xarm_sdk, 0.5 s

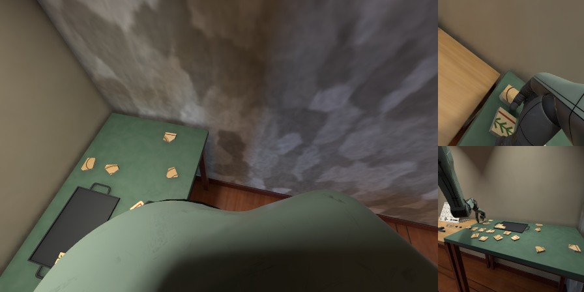R 297 633 33, 0 0 -100, 78 63 0, 37, tips 19 17 149, 20 94 150, 8 53 89, -13 49 79. Base. Camera 84 -43 850, 41 -33 -85, -62 -78 0
arm.set_servo_cartesian([296.9, 632.5, 32.5, -179.9, -0.1, 129.0])
arm.set_gripper_position(275)
arm.move_thumb(19.3, 17.3, 148.9)
arm.move_index(19.5, 94.3, 149.9)
arm.move_middle(8.2, 52.8, 89.2)
arm.move_ring(-13.3, 48.6, 79.3)
base.move(0.0, 0.0, 0.0)

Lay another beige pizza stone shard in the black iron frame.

arm.set_servo_cartesian([297.0, 633.3, 20.6, -180.1, -0.2, 129.0])
arm.set_gripper_position(248)
arm.move_thumb(19.3, 20.7, 148.9)
arm.move_index(19.5, 90.8, 149.9)
arm.move_middle(8.3, 52.8, 89.3)
arm.move_ring(-13.3, 48.5, 79.0)
base.move(0.2, 0.0, 0.0)
